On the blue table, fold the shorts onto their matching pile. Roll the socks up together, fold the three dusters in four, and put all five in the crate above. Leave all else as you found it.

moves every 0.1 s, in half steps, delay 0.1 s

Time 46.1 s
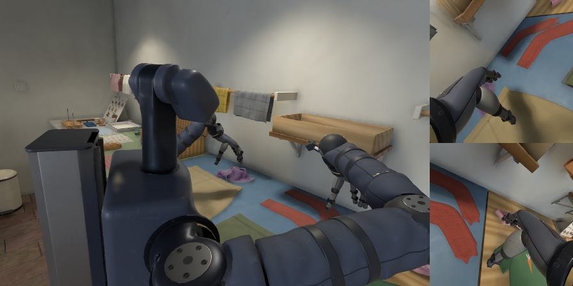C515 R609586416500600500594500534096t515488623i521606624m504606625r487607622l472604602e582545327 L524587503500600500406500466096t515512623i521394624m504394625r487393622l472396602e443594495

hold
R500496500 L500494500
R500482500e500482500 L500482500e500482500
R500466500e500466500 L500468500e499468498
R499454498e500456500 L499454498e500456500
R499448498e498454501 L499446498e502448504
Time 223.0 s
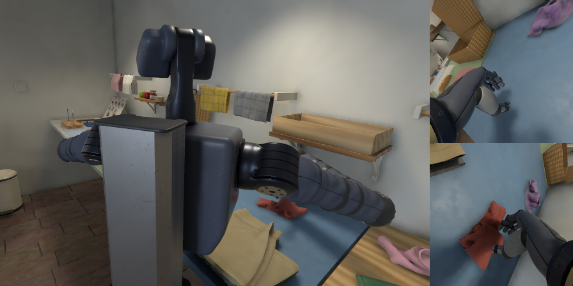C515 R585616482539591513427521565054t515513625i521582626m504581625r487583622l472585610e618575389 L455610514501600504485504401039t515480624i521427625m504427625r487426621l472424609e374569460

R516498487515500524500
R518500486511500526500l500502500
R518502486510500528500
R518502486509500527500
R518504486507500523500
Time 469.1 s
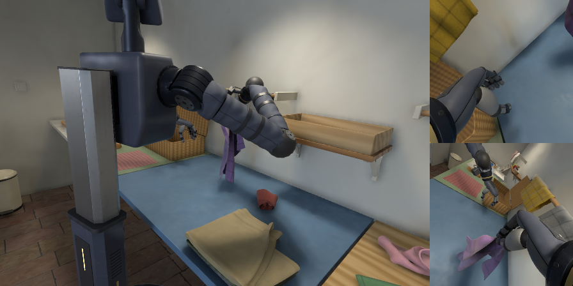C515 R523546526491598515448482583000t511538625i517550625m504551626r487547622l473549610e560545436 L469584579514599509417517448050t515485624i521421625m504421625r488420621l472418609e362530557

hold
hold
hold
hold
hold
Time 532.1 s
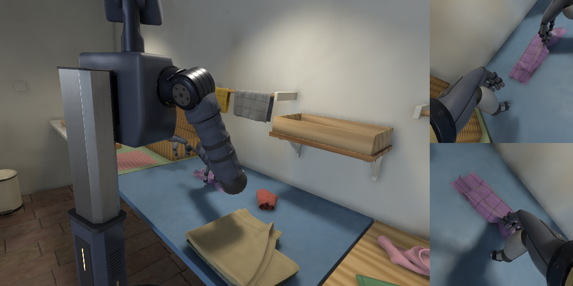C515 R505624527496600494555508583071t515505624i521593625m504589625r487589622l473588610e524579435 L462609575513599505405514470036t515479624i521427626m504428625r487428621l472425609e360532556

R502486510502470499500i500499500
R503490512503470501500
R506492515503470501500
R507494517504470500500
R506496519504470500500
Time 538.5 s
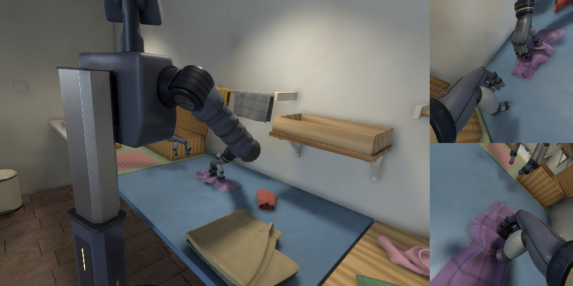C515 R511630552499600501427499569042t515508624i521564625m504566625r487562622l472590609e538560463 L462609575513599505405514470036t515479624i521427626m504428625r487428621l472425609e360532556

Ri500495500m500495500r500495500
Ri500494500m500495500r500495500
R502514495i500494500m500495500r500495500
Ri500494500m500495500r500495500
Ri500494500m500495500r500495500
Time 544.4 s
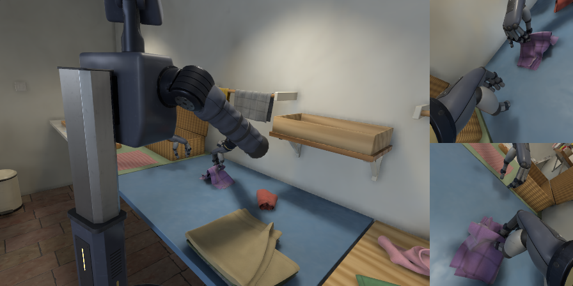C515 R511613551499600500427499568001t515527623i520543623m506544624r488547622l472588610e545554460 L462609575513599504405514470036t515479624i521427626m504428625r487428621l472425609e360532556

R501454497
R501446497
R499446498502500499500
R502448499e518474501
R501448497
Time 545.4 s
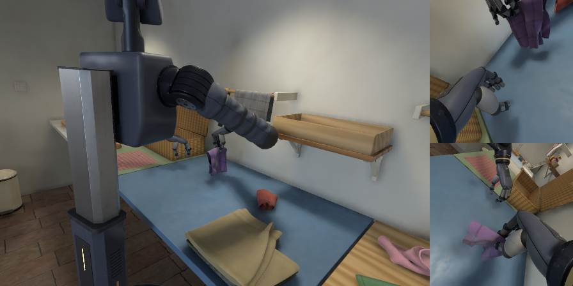C515 R511588551499600501427499568001t515527623i520543623m506544624r488547622l472588610e552545460 L462609575513599504405514470036t515479624i521427626m504428625r487428621l472425609e360531556

hold
hold
hold
hold
hold
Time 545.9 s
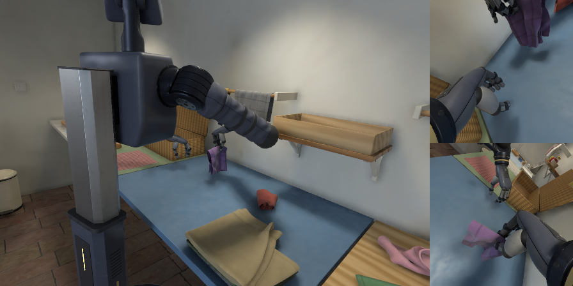C515 R511587551499600501427499568001t515527623i520543623m506544624r488547622l472588610e552545460 L462609575513599504405514470036t515479624i521427626m504428625r487428621l472425609e360531556

hold
hold
hold
hold
hold
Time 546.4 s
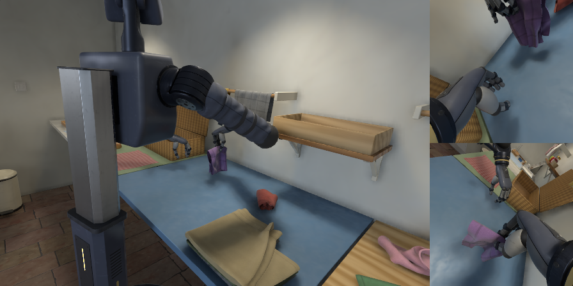C515 R511588551499600501427499568001t515527623i520543623m506544624r488547622l472588610e552545460 L462609575513599504405514470036t515479624i521427626m504428625r487428621l472425609e360531556

hold
hold
hold
hold
hold
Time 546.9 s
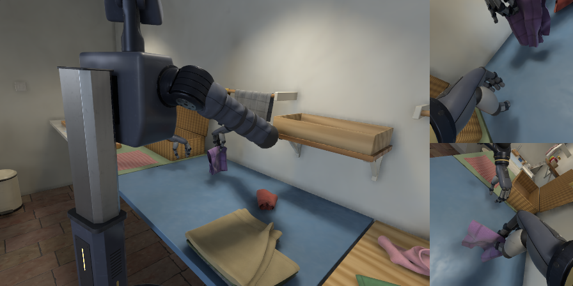C515 R511588551499600501427499568001t515527623i520543623m506544624r488547622l472588610e552545460 L462609575513599504405514470036t515479624i521427626m504428625r487428621l472425609e360531556

hold
R502492495
R507486491502502499500
R512478486
R513474484500502500500
R514468481501504502500
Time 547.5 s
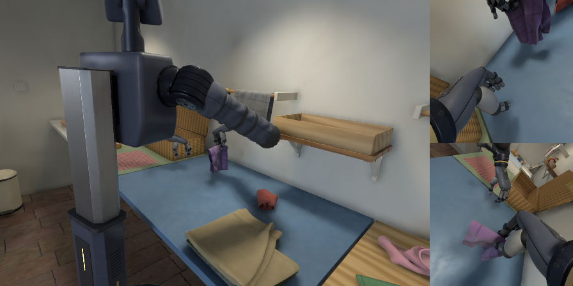C515 R513584549499600502427498569001t515527623i520543623m506544624r488547622l472588610e555543457 L462609575513599504405514470036t515479624i521427626m504428625r487428621l472425609e360531556

R518462475503504501500
R521454472503504501500
R522448469503504501500
R524442464503506501500
R526436463504506500500
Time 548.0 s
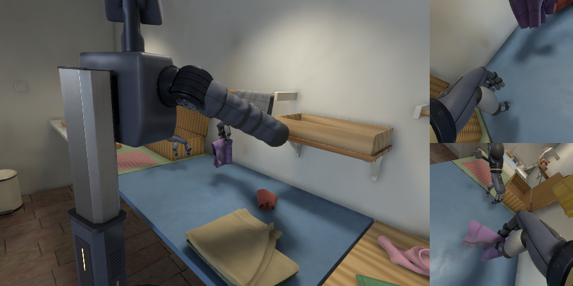C515 R518572541499600505430496572001t515527623i520543623m506544624r488547622l472588610e561538448 L462609575513599504405514470036t515479624i521427626m504428625r487428621l472425609e360531556

R525430461504506500500
R525426461503506503500
R525424461503504503500
R523422462505504502500e521462461
R523422462505504502500
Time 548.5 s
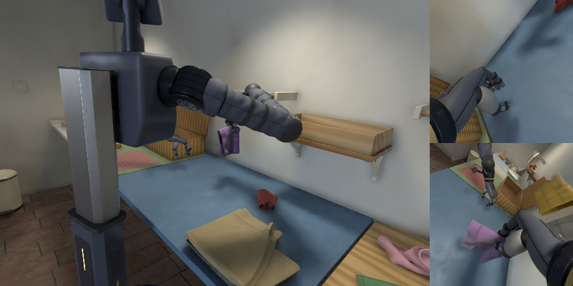C515 R525552531498600510434491575001t515527623i520543623m506544624r488547622l472588610e566530437 L462609575513599504405514470036t515479624i521427626m504428625r487428621l472425609e360531556

R523422462505506502500
R523424462503506503500
R527424461503504503500
R528426458505504502500
R530428457505504502500
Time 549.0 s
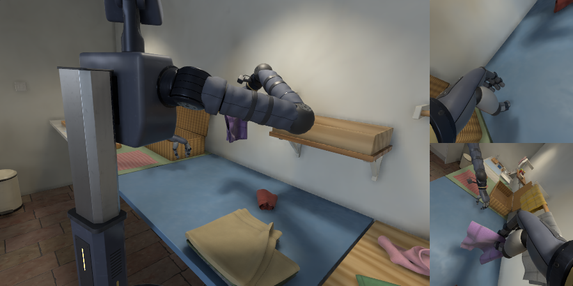C515 R532530520496599515438486577001t515527623i520543623m506544624r488547622l472588610e570521427 L462609575513599504405514470036t515479624i521427626m504428625r487428621l472425609e360532556

R533432456503504503500
R537434454503504503500
R543438452505504502500
R544440451505504502500
R548444449503504503500
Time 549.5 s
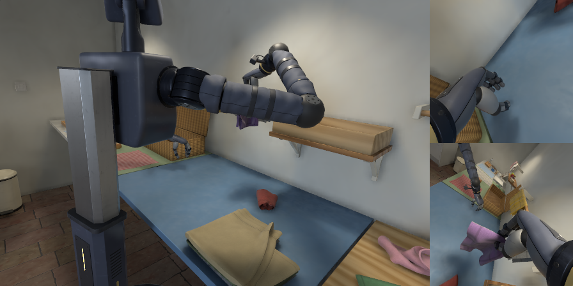C515 R543512508495598520442481579001t514528623i520543623m506544624r488547622l472588610e570514416 L462609575513599504405514470036t515479624i521427626m504428625r487428621l472425609e360532556

R553446452506504504500
R557450454506504504500e495480461
R559452456505504502500e495480467
R566456461505504502500
R572460470506506504500
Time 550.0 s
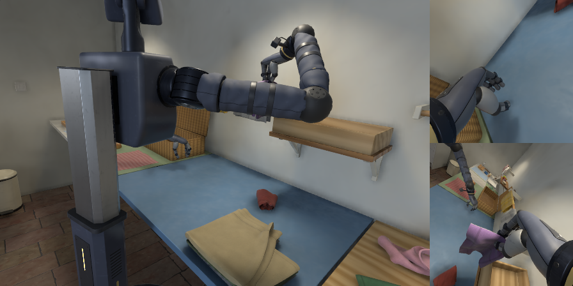C515 R558498495493596526446474580001t514528623i520543623m506545625r488547622l472588610e569509407 L462609575513599504405514470036t515479624i521427626m504428625r487428621l472425609e360532556

R578468485506506504500
R582476498508504503500
R583486517508502503500
R580494531507502501500
R573506541509502501500
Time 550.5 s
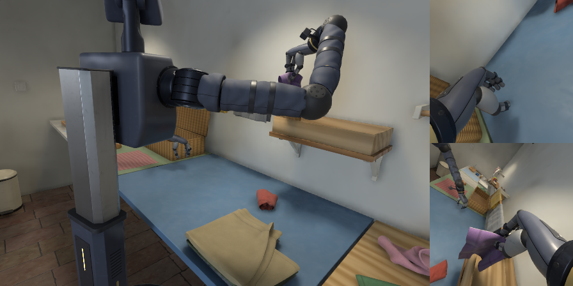C515 R580491494490594534450466580001t514528623i520544623m506545625r488547622l472588610e570508416 L462609575513599505405514470036t515479624i521427626m504428625r487428621l472425609e360532556

R564514545509502501500
R555520544507502501500
R546524542506502500500
R538528538506502500500
R531532533
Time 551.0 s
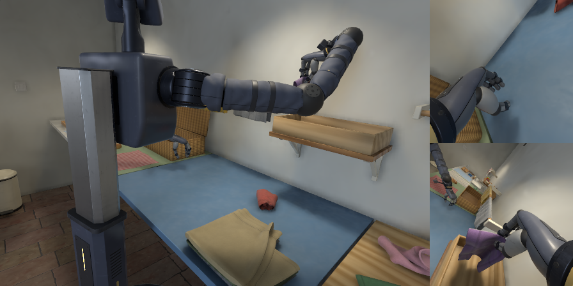C515 R596495506489591540451459577001t514528623i520544623m506545625r488547622l472588610e571509428 L462609575513599505405514470036t515479624i521427626m504428625r487428621l472425609e360532556

R524532527
R518530523501500497500e498502512
R516526517
R512522512502502499500
R506518510
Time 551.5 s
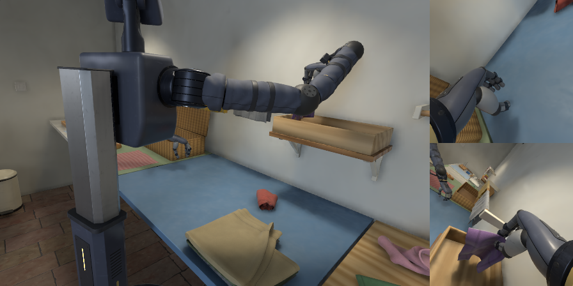C515 R602503513489590542451459577001t514528623i520544623m506545625r488547622l472588610e571510432 L462609575513599505405514470036t515479624i521427626m504428625r487428621l472425609e360532556

R505512507502500499500
R503506503
hold
hold
hold
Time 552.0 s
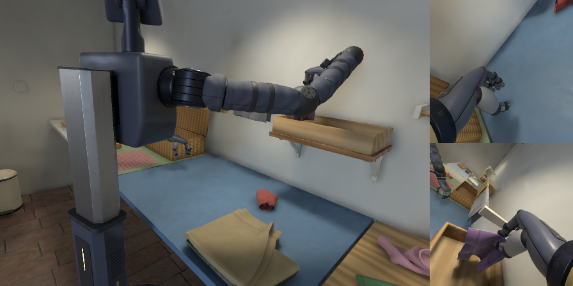C515 R603506514490590543451458577001t514528623i520544623m506545625r488547622l472588610e571510433 L462609575513599504405514470036t515479624i521427626m504428625r487428621l472425609e360532556

hold
hold
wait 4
R497502503
R496506506
R492508508
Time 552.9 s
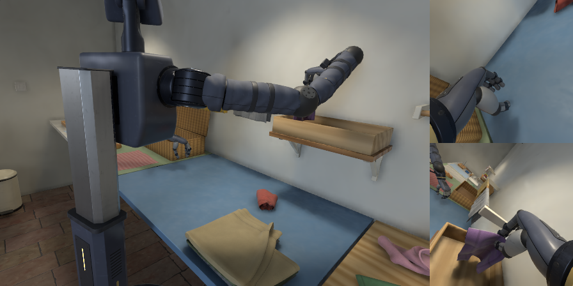C515 R603506514490590543451458577001t514528623i520544623m506545625r488547622l472588610e571511433 L462609575513599505405514470036t515479624i521427626m504428625r487428621l472425609e360532556

R491510510
R489516511501502502500
R489522511
R492526508
R498528505
